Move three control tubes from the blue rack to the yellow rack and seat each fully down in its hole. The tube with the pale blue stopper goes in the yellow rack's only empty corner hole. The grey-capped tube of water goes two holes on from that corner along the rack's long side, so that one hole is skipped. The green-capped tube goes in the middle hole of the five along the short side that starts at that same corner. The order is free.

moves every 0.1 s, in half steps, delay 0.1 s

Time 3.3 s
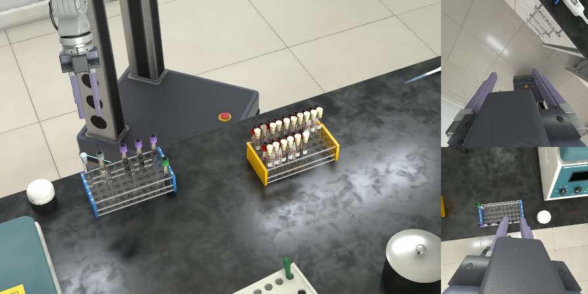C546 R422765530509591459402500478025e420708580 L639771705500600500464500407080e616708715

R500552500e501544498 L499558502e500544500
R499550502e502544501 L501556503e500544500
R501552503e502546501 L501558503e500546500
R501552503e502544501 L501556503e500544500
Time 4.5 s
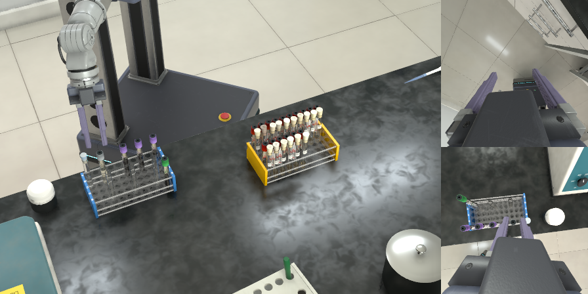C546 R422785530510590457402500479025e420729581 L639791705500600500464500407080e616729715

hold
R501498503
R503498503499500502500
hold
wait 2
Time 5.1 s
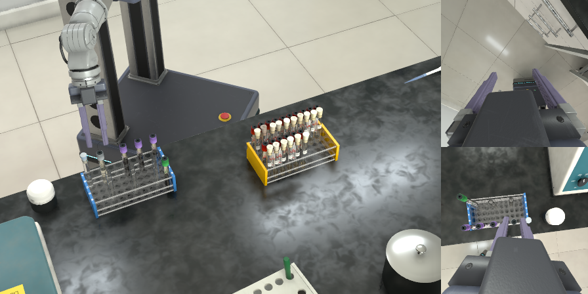C546 R423785530509590457402499478025e421729582 L639791705500600500464500407080e616729715

hold
hold
hold
R501496503
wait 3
R499502502 L501504503
R499516502e500518500 L501518503e500518500
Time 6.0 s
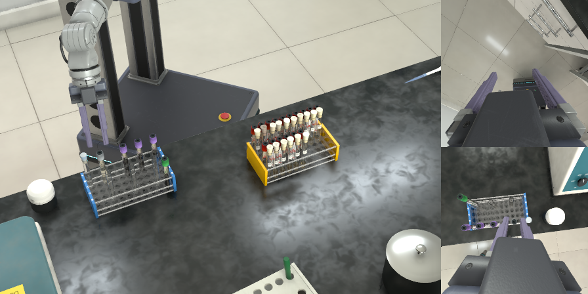C546 R423785530509590457402499479025e421729582 L639791705500600500464500407080e616729715

R500532500e500534500 L501534503e500534500
R500544500e501544498 L500546500e500544500
R500546500e501546498 L500548500e500546500
R501538503e499542502 L500540500e500542500
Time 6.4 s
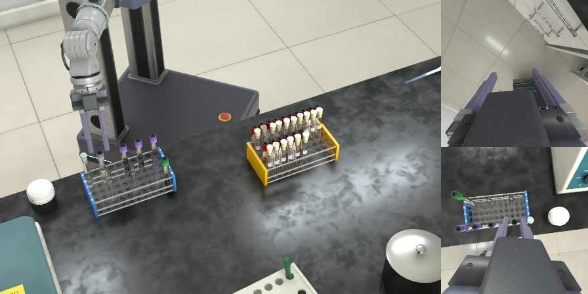C546 R423793530509590457402499479025e421737582 L639799705500600500464500407080e616737715

R501522503e501526503 L499524502e500526500
hold
hold
hold
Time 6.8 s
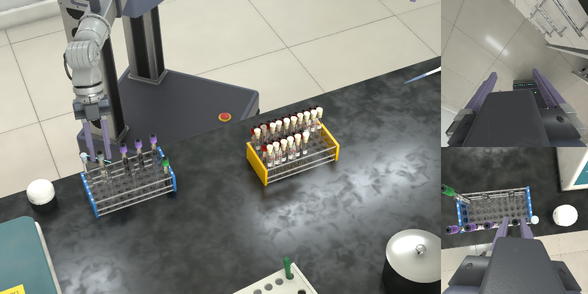C546 R423797530509590457402499479025e421741582 L639803706500600500464500407080e616741715

hold
R499498502500500500475
hold
hold
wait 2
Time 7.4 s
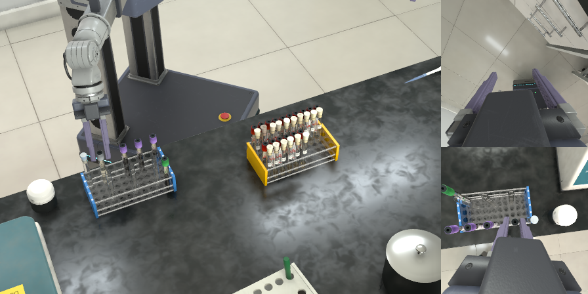C546 R423797530509590457402499479016e421740582 L639803706500600500464500407080e616740715

hold
hold
hold
R500496500
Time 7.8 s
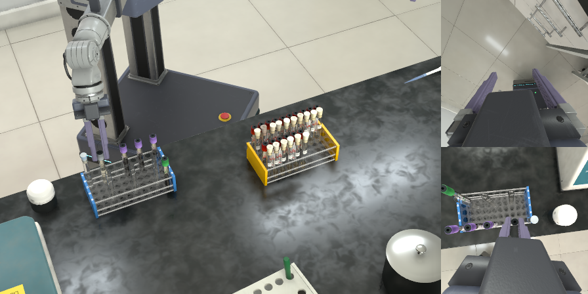C546 R423797530509590457402499479015e421740582 L639803706500600500464500407080e616740715

R500488500e500492500 L502490501e500492500
R500474500e500478500 L502476501e500478500
R501460503e499464502 L499462502e500464500
R501448503e499458506 L499450502e499458502
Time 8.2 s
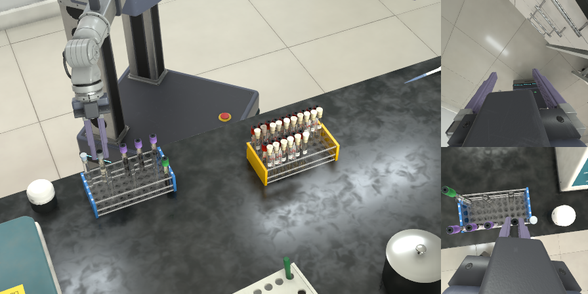C546 R423794530509590457402499479015e421736582 L639800705500600500464500407080e616736715

R501438503e498454510 L499440502e500454500
R499438502e499454508 L502440501e500454500
R500440500e498456504 L501440503e500456500
R500442500e499454502 L499438502e500454500
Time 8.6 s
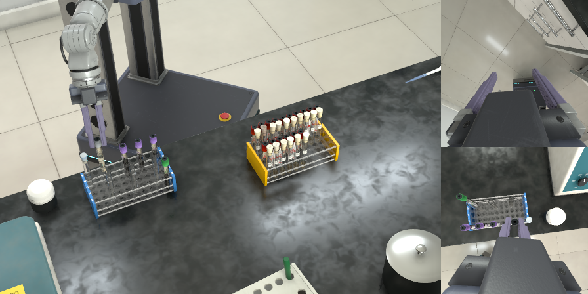C546 R423783530509589455402499479015e420726583 L639790705500600500464500407080e616726715

R499442502e499454502 L499440502e500454500
R499444502e499456502 L500440500e500456500
R501444503e499456502 L502440501e500456500
R502442501e501454503 L500440500e500454500
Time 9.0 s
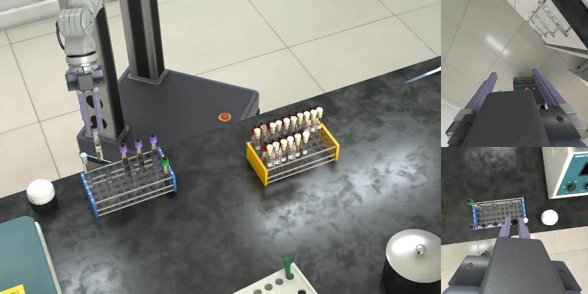C546 R423773530509589456402499479015e420716583 L639780706500600500464500407080e616716715

R500446500e500454500 L499444502e500454500
R499458502e501456494 L499456502e500456500
R499474502e500474496 L501472503e500474500
hold
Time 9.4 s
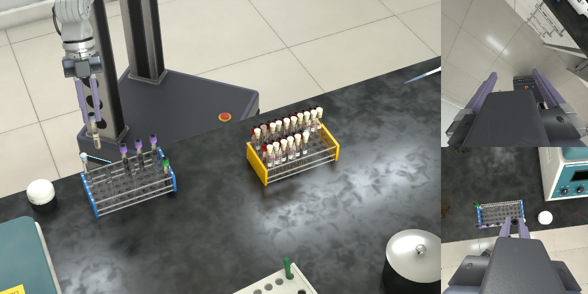C546 R423765530509590457402499478015e421708582 L639771705500600500464500407080e616708715

hold
hold
hold
R520496504
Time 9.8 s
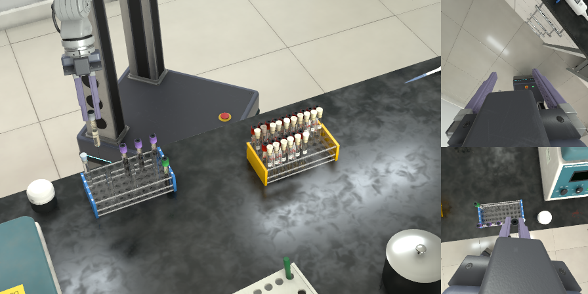C546 R423764530509590457402499478015e421708582 L639771706500600500464500407080e616708715

R541496507500498500500
R564496508500496500500
R583498510500494500500
R599498512500494500500
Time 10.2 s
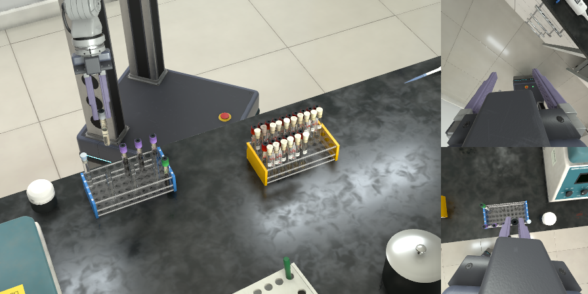C546 R433764531510590457403499477015e430708583 L639771706500600500464500407080e616708715

R607496514500494500500
R612496513499494497500
R614498514501492498500
R612498513501492498500
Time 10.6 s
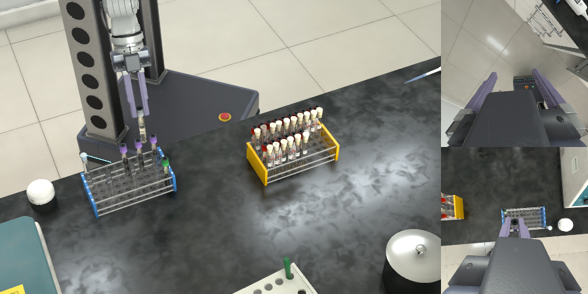C546 R455764533512590458404500473015e448708585 L639771706500600500464500407080e616708715

R612498513500492500500
R614498514500494500500
R611498515500494500500
R611496515499492497500
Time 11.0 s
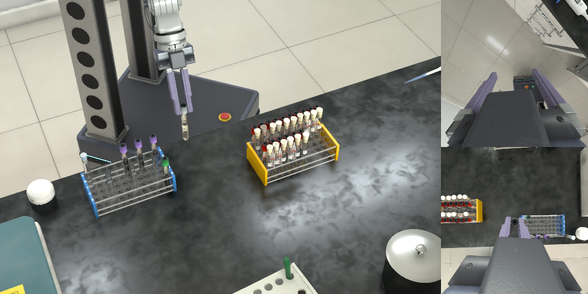C546 R479765535513590459405499468015e467708585 L639771706500600500464500407080e616708715

R612496513499492497500
R612498513501494498500
R609498514500494500500
R609498514500492500500
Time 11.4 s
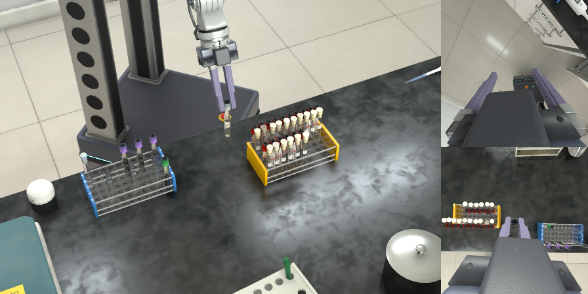C546 R503764537516590459407500463015e485708586 L639771706500600500464500407080e616708715

R611498515501492498500
R611498515501492498500
R609498514500492500500
R609496514500494500500
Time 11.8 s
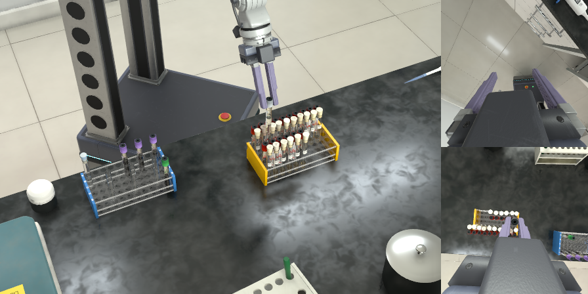C546 R527765540518590460409500458015e505708586 L639771706500600500464500407080e616708715

R603496514501494498500
R587496511501494498500
R566496509500496500500
R543496506
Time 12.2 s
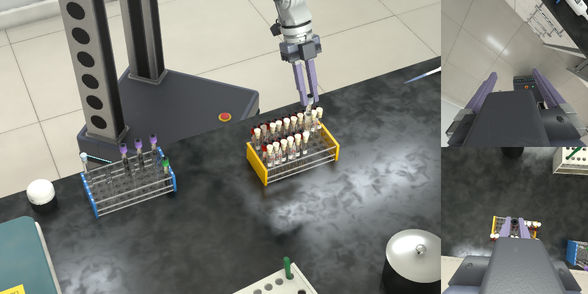C546 R547765541520590461411500454015e521708585 L640771706500600500464500407080e616708715

R526496505500498500500
hold
hold
hold
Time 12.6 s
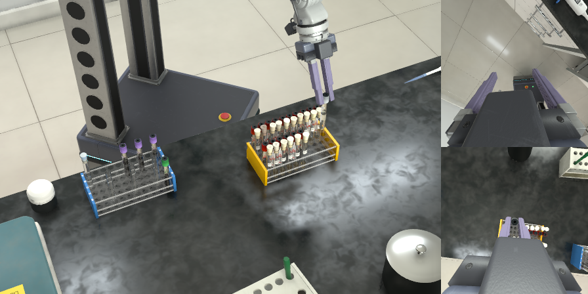C546 R552765542520590461411500453015e524708586 L640771706500600500464500407080e616708715

R496496514
R492498523
R494496519
hold
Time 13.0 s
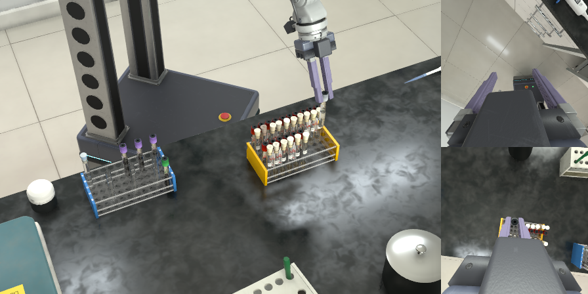C546 R551765545520590461411500453015e523708588 L640771706500600500464500407080e616708715

hold
hold
hold
hold
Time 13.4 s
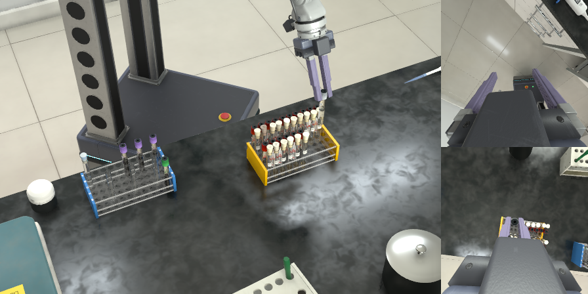C546 R552765545520590461411500453015e523708588 L640771706500600500464500407080e616708715

R499504502e498508499 L499504502e500508500
R499518502e498522499 L499518502e500522500
R499536502e499536497 L499536502e500536500
R499548502e500544496 L500550500e500544500
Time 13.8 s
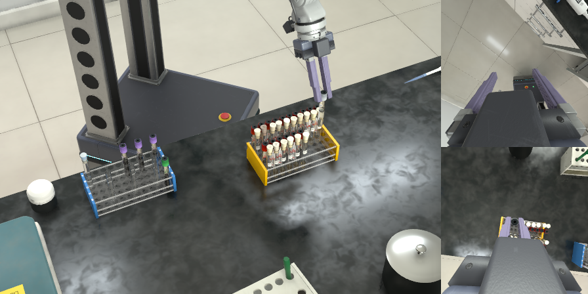C546 R551767545520590462412500453015e523712588 L640773706500600500464500407080e616712715

R499558502e501548492 L500558500e500548500
R500556500e501546492 L497558501e500546500
R498552499e499546497 L497556501e498546499
R497548501e497544501 L499554502e500544500
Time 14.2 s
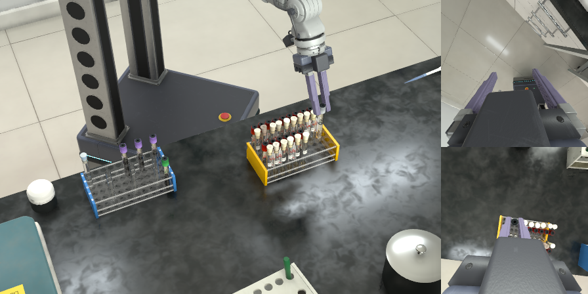C546 R552778545519591463412500453015e523722587 L639784706500600500464500407080e616722715

R498540504e493544506 L499546502e500544500
R499526502e495532507 L499530502e500532500
hold
hold
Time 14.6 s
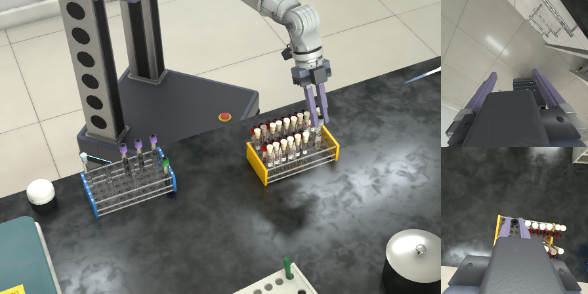C546 R551786545520590462412500453015e523729588 L640792706500600500464500407080e616729715

hold
R499496502
hold
hold
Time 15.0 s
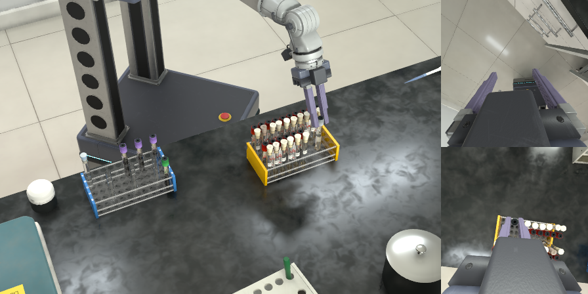C546 R551785545520590461411500453015e523729588 L639791706500600500464500407080e616729715

R499498502
L499500502
R499500502
R499502502 L499502502
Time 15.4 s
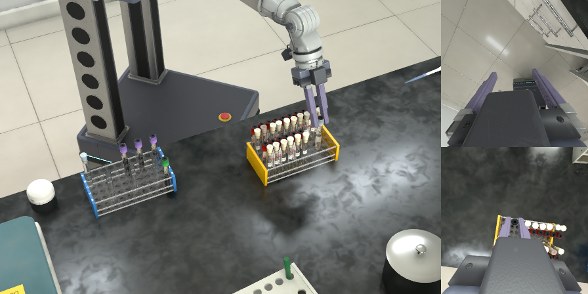C546 R551785545520590462411500453015e523729588 L639791706500600500464500407080e616729715

R499502502 L500504500
R500502500 L500504500
R500504500 L497504501
R499504502 L497504501
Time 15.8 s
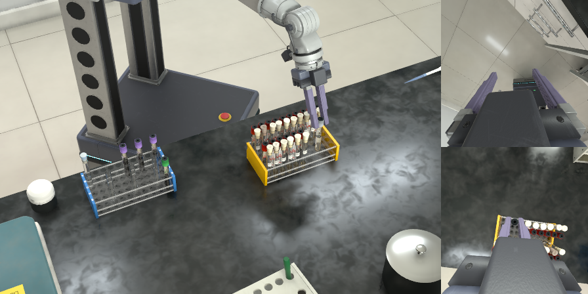C546 R552786545520590461411500453015e523730588 L640793705500600500464500407080e616730715

R497504501 L499506502
R499504502 L500506500
R499506502 L499508502
R499506502 L499508502
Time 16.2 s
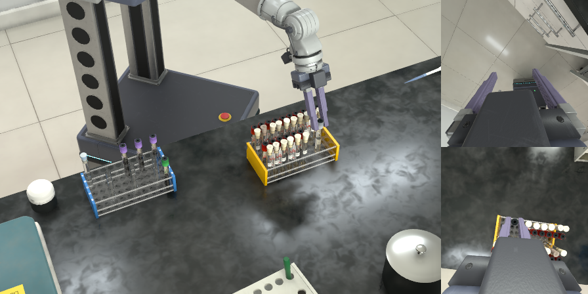C546 R551788545520590461411500453015e523732588 L639794705500600500464500407080e616732715

R497506501 L499508502
R500506500 L499508502
R500508500 L499508502
R499508502 L500508500
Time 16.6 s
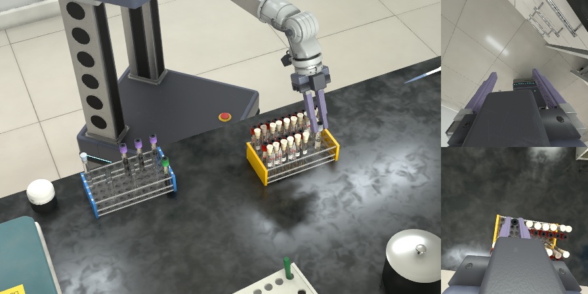C546 R552790545520590461411500453015e523734588 L639796706500600500464500407080e616734715

R499508502 L500508500
R499508502 L497508501
R499508502 L499510502
R499508502 L499508502
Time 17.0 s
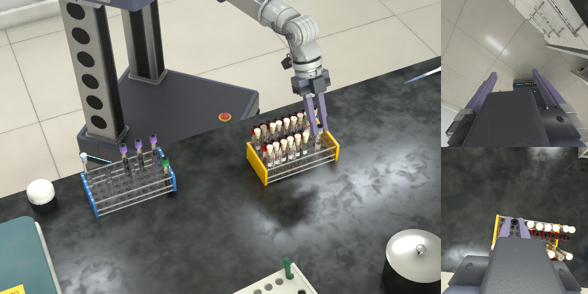C546 R551793545520590462411500453015e523736588 L639799706500600500464500407080e616736715

R499508502 L499508502
R500508500 L499508502
R498506499 L500508500
R497506501 L500508500
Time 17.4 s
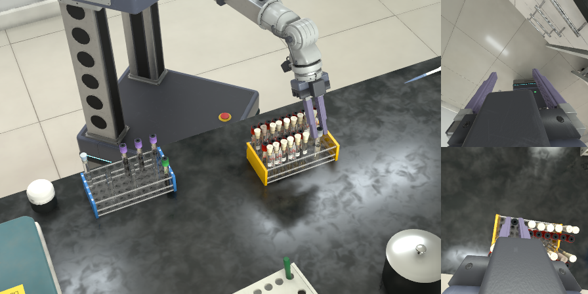C546 R552795545520590462411500453015e523738588 L640801706500600500464500407080e616738715

R499506502 L497506501
R499506502 L497506501
R499504502 L499506502
R499504502 L500504500
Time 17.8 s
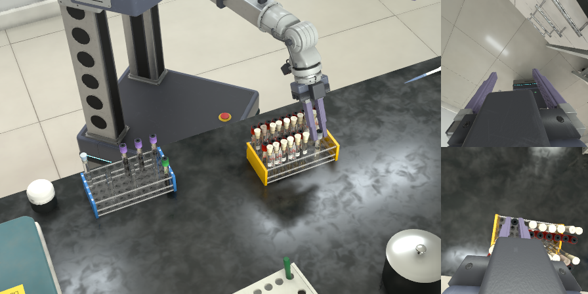C546 R551797545520590462411500453015e523740588 L639803706500600500464500407080e616740715

R500502500 L499504502
R499496502 L499498502
hold
L500496500
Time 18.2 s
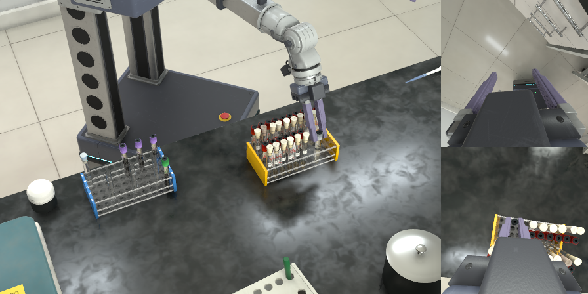C546 R551797545520590461411500453015e523740589 L639803706500600500464500407080e616740715

hold
hold
R499498502500500500510
R499498502500500500508
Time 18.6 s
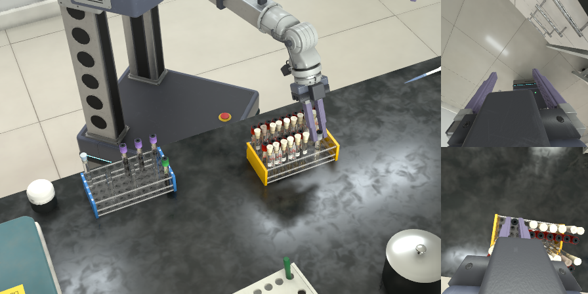C546 R551797545520590461411500453015e523740589 L640803706500600500464500407080e616740715

hold
hold
hold
hold
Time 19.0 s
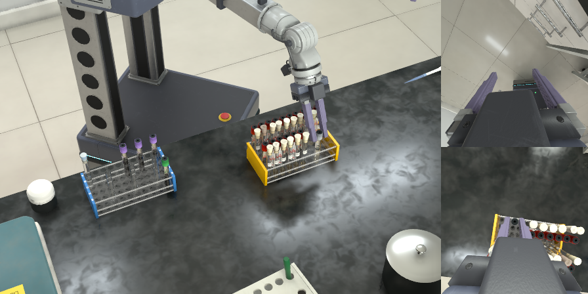C546 R551797545520590461411500453023e523740589 L640803706500600500464500407080e616740715

hold
hold
R498494499 L500494500
R498480499e498484499 L500482500e500484500
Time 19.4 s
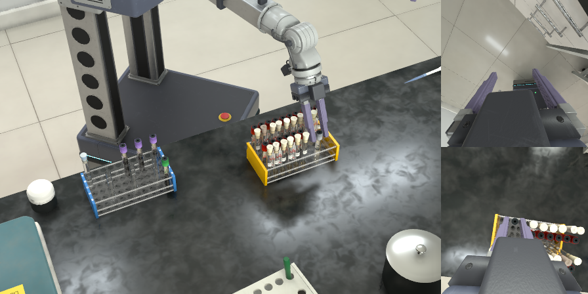C546 R552797545520590461411500453023e523740588 L640803706500600500464500407080e616740715

R500464500e500468500 L499464502e500468500
R499450502e499458502 L497450501e500458500
R499448502e499454502 L499448502e500454500
R499456502e500458500 L499456502e500458500
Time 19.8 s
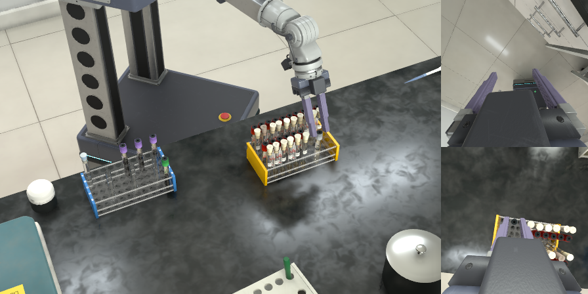C546 R551790545520590461411500453023e523732589 L639796706500600500464500407080e616732715

R499472502e500474500 L499472502e500474500
hold
hold
hold
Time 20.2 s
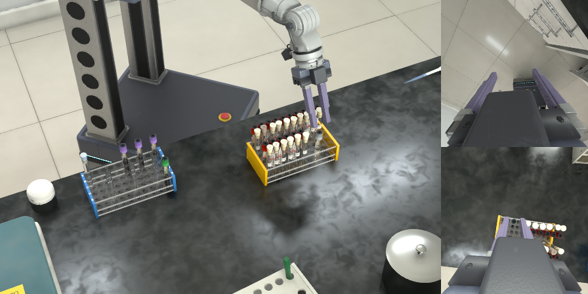C546 R551785545520590461411500453023e523729588 L640791706500600500464500407080e616729715

hold
hold
R481496498500502500500
R461496494500504500500
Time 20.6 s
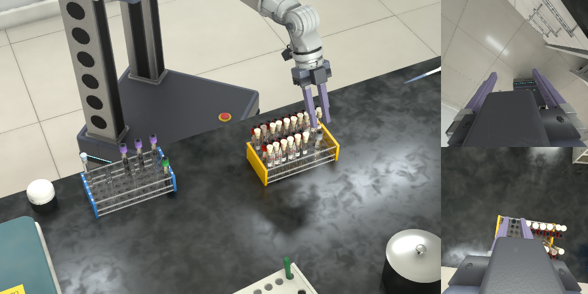C546 R550785545520590461411500454023e522729588 L640792706500600500464500407080e616729715

R437496490500506500500
R419496487500508500500
R404498485500508500500
R396498484500510500500
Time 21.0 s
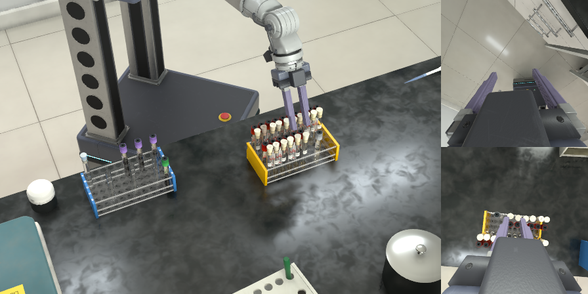C546 R534785542518590460409500458023e509729588 L640792706500600500464500407080e616729715

R390498483500510500500
R390496483500510500500
R391496481500512500500
R391496481500512500500
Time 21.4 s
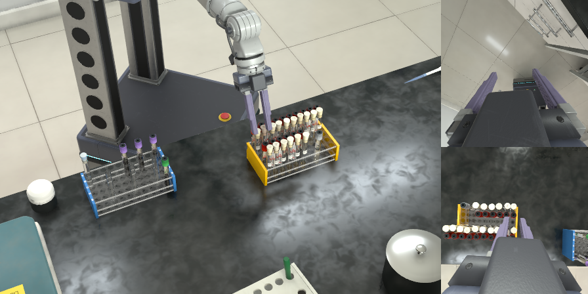C546 R511785539516590459406501466023e490729587 L639791706500600500464500407080e616729715

R392498484499510502500
R392498484499510502500
R390496483499510502500
R392496484500512500500
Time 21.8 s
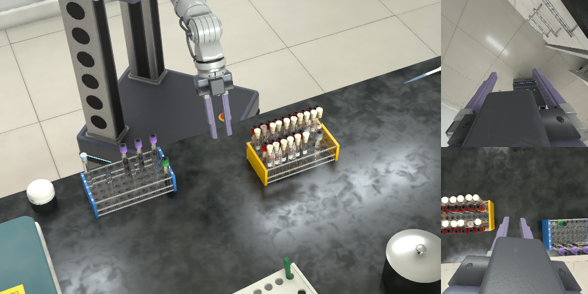C546 R488785535512590458404500473023e472729586 L639791706500600500464500407080e616729715

R391498486500512500500
R391498486500510500500
R390496483499510502500
R392496484499512502500
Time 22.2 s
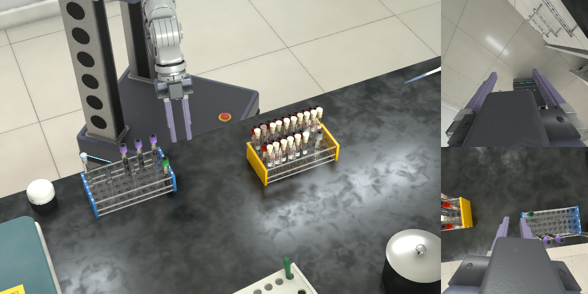C546 R465785533509590457402500480023e455729584 L639791706500600500464500407080e616729715

R391498486499512502500
R389498485500510500500
R389496485500510500500
R391496486500510500500
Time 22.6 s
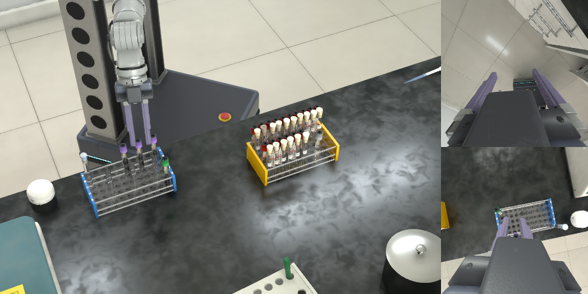C546 R442785530506590456401500488023e437729582 L639791706500600500464500407080e616729715

R393496485499510502500
R397498486499510502500
R415498490500510500500
R433498493500508500500
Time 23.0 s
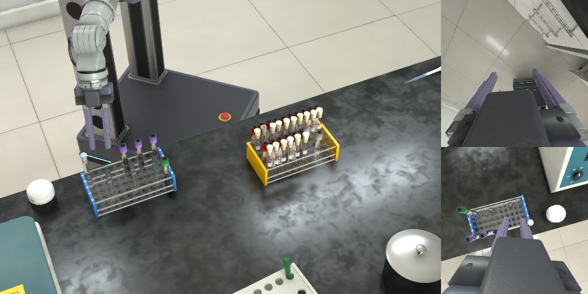C546 R420785527503590456400501495023e422729580 L639791706500600500464500407080e616729715

R457496494
R475496498499502502500
R491498501
hold
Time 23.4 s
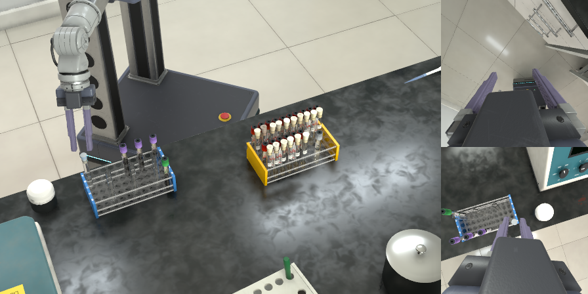C546 R414785526501590456400500497023e417729579 L639791706500600500464500407080e616729715

hold
hold
R499506502e500510500 L499508502e500510500
R499524502e500526500 L499524502e500526500
R500540500e499540497 L502542501e500540500
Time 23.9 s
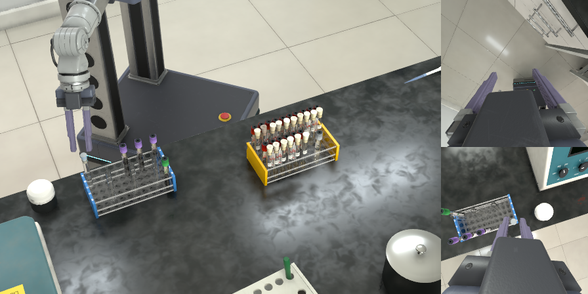C546 R414787526501590456400500497023e417731579 L639794706500600500464500407080e616731715

R502550501e501546494 L502552501e500546500
R502554501e501546494 L500556500e500546500
R499552502e500546496 L499554502e500546500
R499542502e498544504 L499546502e500544500
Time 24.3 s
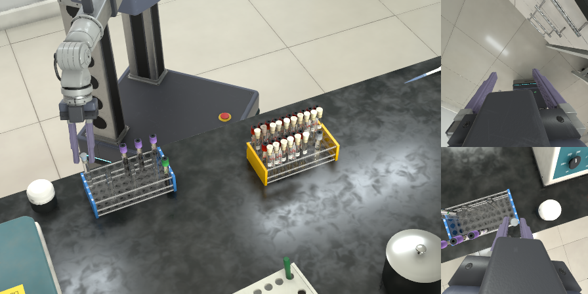C546 R414798526501590457400500497023e417741578 L639804705500600500464500407080e616741715

R499526502e499532506 L501532503e500532500
hold
hold
L500496500
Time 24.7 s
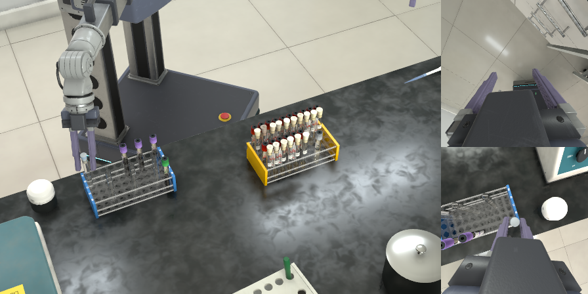C546 R414801526501589455400500497023e417745579 L639808706500600500464500407080e616745715

hold
hold
R502498501500500500476
hold
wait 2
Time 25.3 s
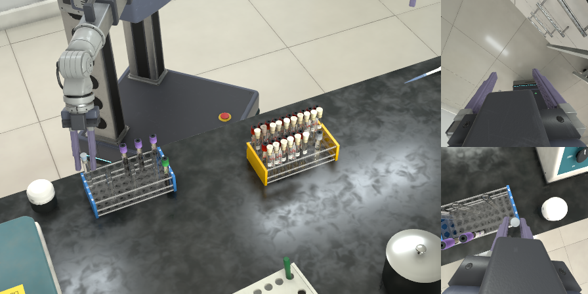C546 R414801526501590456400500497022e417745579 L639808705500600500464500407080e616745715

hold
hold
hold
hold
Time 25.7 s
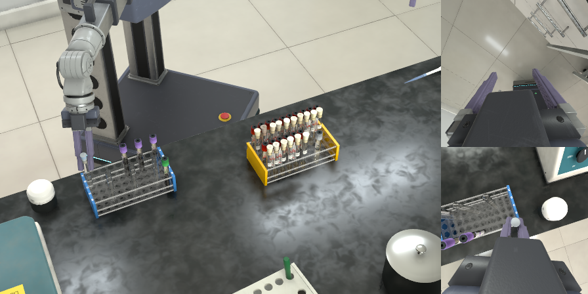C546 R414801526501590456400500497012e417745579 L639808705500600500464500407080e616745715

R499494502 L499494502
R499484502e500486500 L499486502e500486500
R499470502e500472500 L501470503e500472500
R499456502e499460502 L501456503e500460500
